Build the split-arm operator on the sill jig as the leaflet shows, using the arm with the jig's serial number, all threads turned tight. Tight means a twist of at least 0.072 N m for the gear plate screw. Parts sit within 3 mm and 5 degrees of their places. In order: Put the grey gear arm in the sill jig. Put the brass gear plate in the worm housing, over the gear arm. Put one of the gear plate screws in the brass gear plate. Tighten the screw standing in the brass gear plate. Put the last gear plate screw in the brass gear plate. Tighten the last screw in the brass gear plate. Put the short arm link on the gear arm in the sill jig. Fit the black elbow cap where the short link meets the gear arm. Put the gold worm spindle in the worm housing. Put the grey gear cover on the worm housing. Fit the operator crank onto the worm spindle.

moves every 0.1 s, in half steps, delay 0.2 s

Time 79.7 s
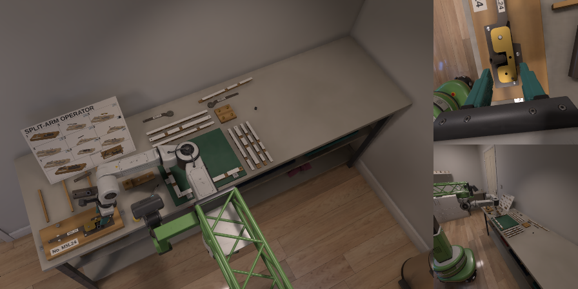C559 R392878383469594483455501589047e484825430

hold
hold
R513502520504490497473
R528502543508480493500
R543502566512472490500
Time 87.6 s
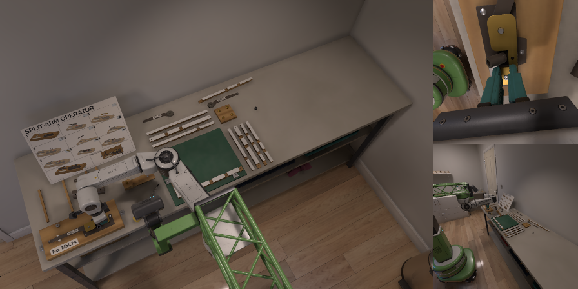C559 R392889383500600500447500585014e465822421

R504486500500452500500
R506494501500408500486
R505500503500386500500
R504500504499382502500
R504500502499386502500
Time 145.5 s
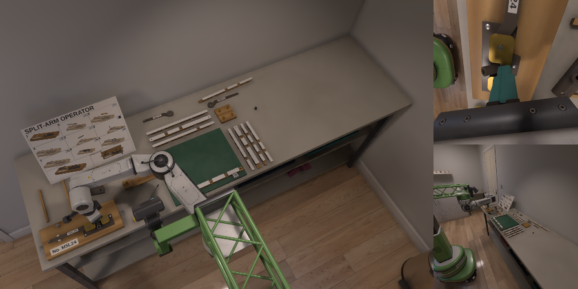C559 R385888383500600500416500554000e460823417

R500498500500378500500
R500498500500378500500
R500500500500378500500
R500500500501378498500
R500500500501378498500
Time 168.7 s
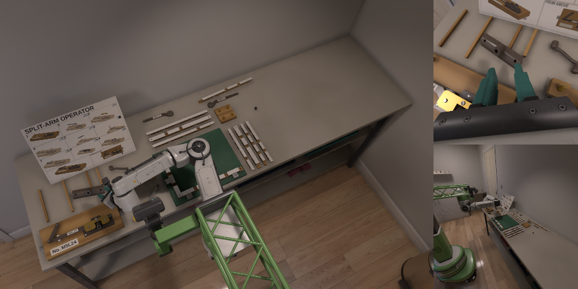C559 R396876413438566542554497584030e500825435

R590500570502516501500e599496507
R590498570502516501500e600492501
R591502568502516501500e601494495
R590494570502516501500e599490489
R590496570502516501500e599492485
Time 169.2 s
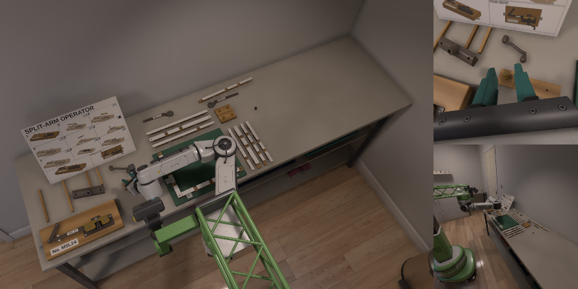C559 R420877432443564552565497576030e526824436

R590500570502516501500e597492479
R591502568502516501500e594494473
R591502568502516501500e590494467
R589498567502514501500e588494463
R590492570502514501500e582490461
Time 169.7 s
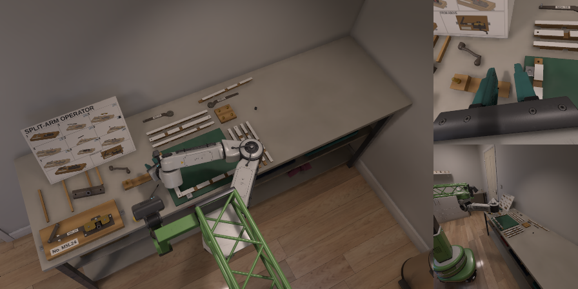C559 R446877452452563561576496564030e552822430

R590498570502516501500e576490460
R591502568502516501500e567494460
R591498568502516501500e563492458
R593498569504516502500e556492459
R591502568502516501500e551494461
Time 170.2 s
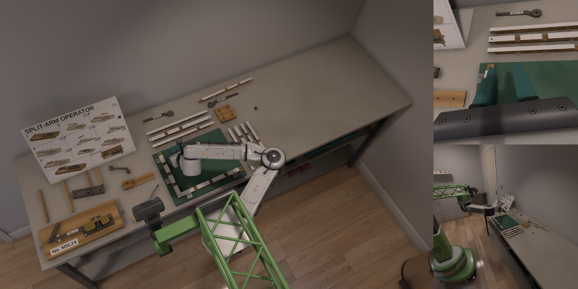C559 R470876470460561568585496553030e572819419

R591496568502516501500e543492463
R591500568502516501500e538494465
R591498568502516501500e532494467
R591496568504516502500e528492471
R591498568503514504500e523494476
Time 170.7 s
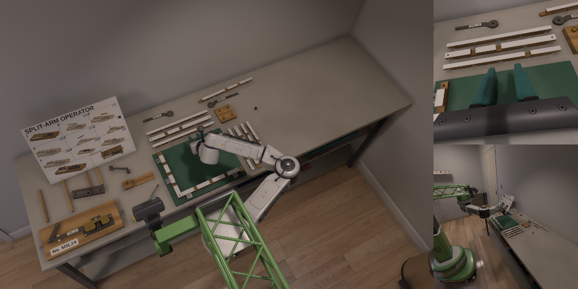C559 R492876486469560574591496541030e583818410

R591498568502514501500e518494482
R591502568502516501500e513498487
R589498567502516501500e507498490
R592500566502516501500e505498494
R592498566502516501500e502498496
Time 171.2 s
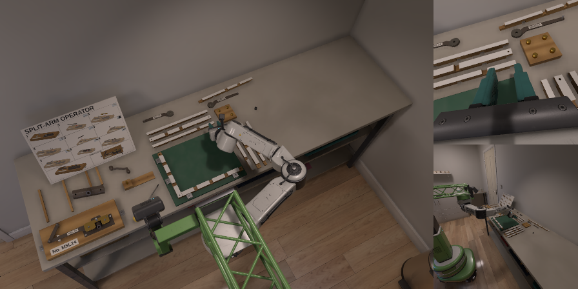C559 R516876504478558578596497528030e587816405

R591496568504516502500e498498504
R591502568502516501500
R592496566502516501500
R593502564502516501500
R590504565504516502500
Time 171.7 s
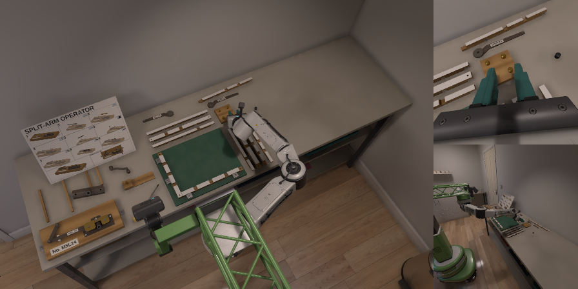C559 R543876524491557582599498513030e586817406

R587512563504516502500
R579528557502516501500
R567538549502516501500
R553542538502514501500
R538536526502512501500
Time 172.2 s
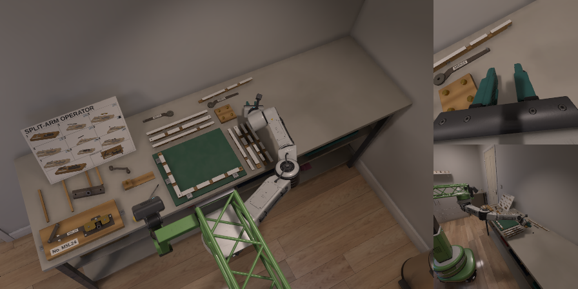C559 R564882539502555583600499498030e581826412

R520522514
R506508505
hold
hold
R501516512502500501500
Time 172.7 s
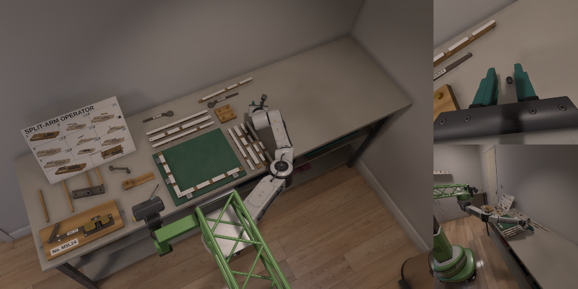C559 R568886542505555584600500495030e578831414

R502532523
R502542523
R502534514
R501530507
R501524503
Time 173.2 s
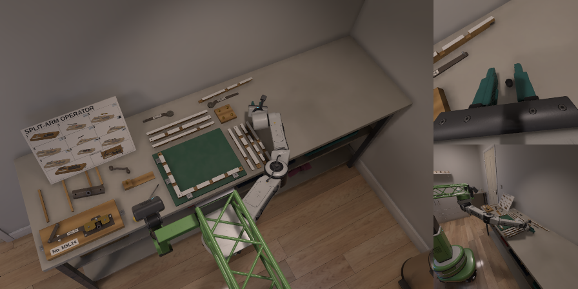C559 R568893546505554584600500495030e573840417

R500514500
R500506500
hold
hold
R501498498500502500470
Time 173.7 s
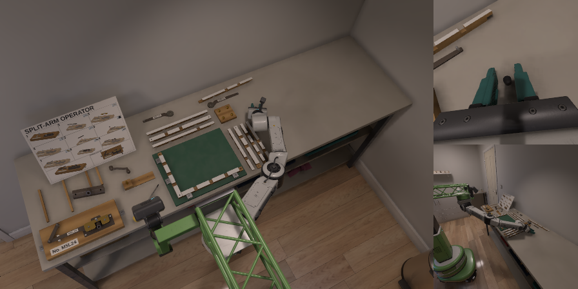C559 R568897546505554584600500495030e572843418

hold
R500498500500500500500
hold
hold
hold
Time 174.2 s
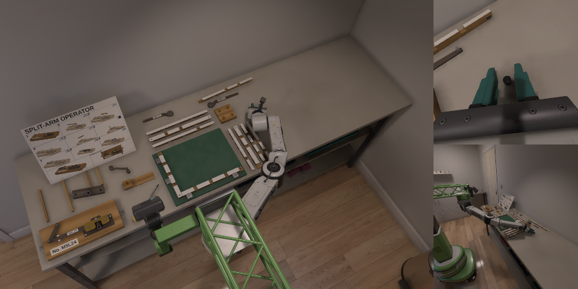C559 R568897546505554584600500494018e572842418

hold
hold
R500494500
R500472500
R498444499
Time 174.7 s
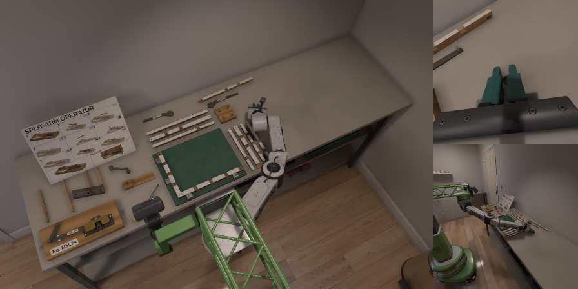C559 R568896546505554584600500494013e572842418

R496420496
R486410488500498500500
R461426467500492500500
R435454447500488500500
R421480434498488499500
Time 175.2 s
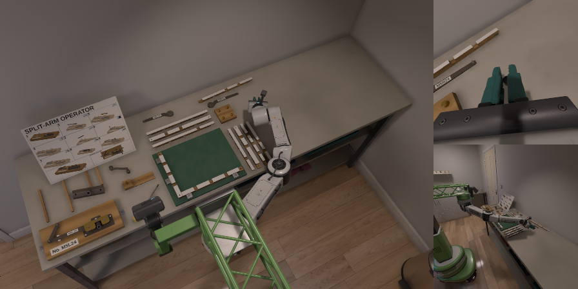C559 R564878543503554584600500496013e578827415

R414494430497486501500
R411502428499486502500
R409502428500486500500
R409500428500484500500
R411500429500484500500e515498483
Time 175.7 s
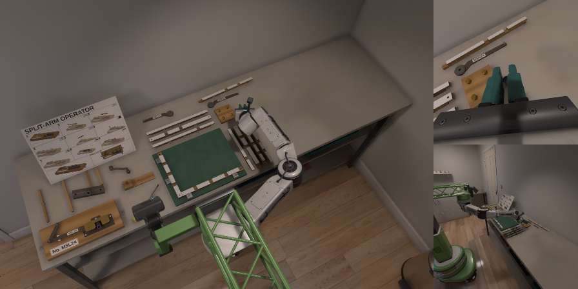C559 R540876523492554584600499510013e585819408

R412500429500486500500
R412500429498486499500
R412502429497486501500e504510496
R412500429499486502500e499508502
R411500429500486500500
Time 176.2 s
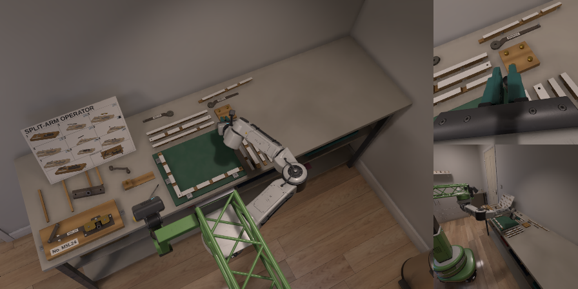C559 R517876504481554582597500523013e588820405

R411500427500486500500
R412500429500484500500e487512516
R414500430500484500500e483508521
R413500428500486500500
R411500427500486500500
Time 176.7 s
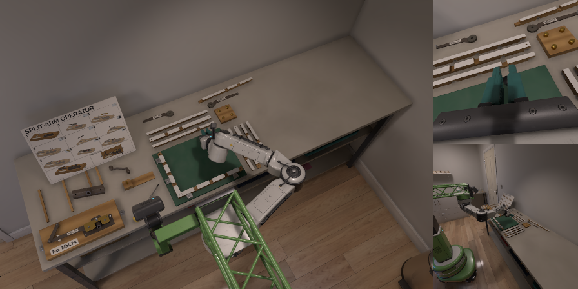C559 R496876488471554579594500534013e586824407

R412498429500486500500
R412500429500486500500e459506538
R413500428500486500500e454500542
R413500428500486500500
R413502428498486499500e440520544
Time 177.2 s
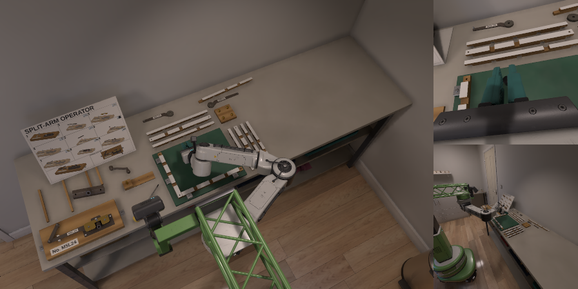C559 R472876468461554575589500546013e576828416

R413498428500486500500e433514545
R413500428500486500500e425516543
R413500428500486500500e419516542
R411500427500484500500e411516539
R413502428500486500500e406518536
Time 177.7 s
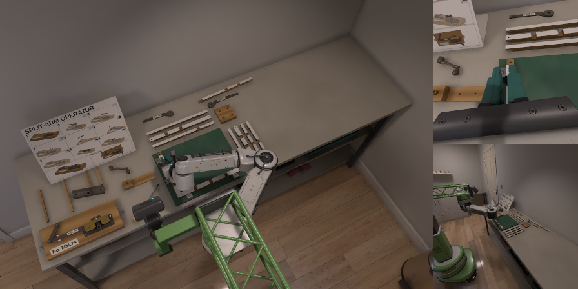C559 R447876447451554568581500558013e558832428

R413498428500486500500e403516532
R413500428500486500500e397516527
R413500428500486500500e394514521
R414498426500486500500e393512514
R414498426500486500500e393510505
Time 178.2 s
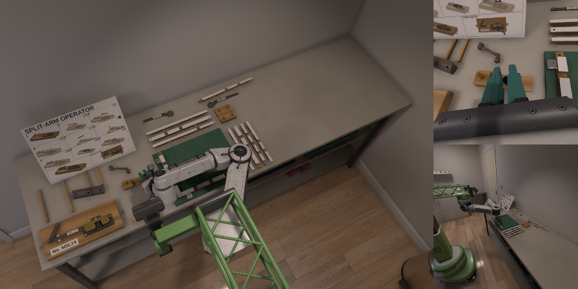C559 R426876430444554562574500567013e531837435

R413500428500486500500e394510501
R413500428500484500500e394510494
R414500426500486500500e397510487
R414496426499486502500e402504482
R414500426499486502500
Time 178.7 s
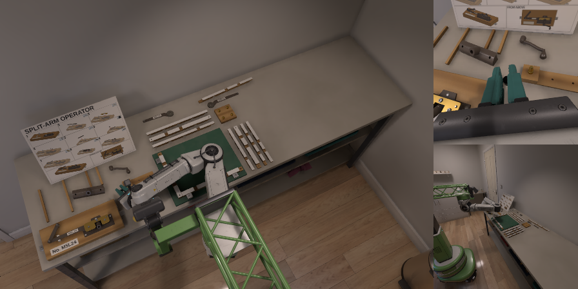C559 R403876411436555554565499576013e502839435

R416504427500484500500
R416498427500486500500
R416498427500486500500e411500463
R414500426500486500500e416496458
R414498426500484500500e423498457
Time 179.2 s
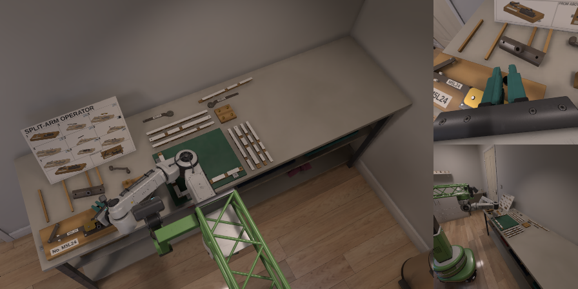C559 R381877391430555546555500584013e477841426

R414500426500484500500e426500452
R416502427499484502500e429502449
R416500427499486502500
R420508431500484500500
R428512437500484500500
